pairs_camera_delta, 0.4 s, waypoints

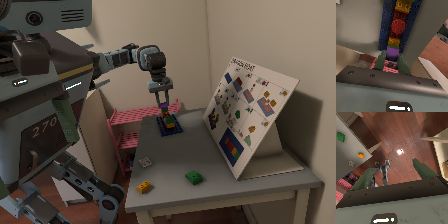R -178 63 286, 15 91 39, -31 41 -86, 110. L -21 -36 979, 14 91 39, -97 21 -12, 31. Base. Camera 423, -15 -91 -39

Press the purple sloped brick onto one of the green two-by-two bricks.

R: position x=+0 y=+0 z=+0 | L: position x=+0 y=+1 z=+0 grip=+18 | base forward=+0 left=+0 turn_left=+0.0
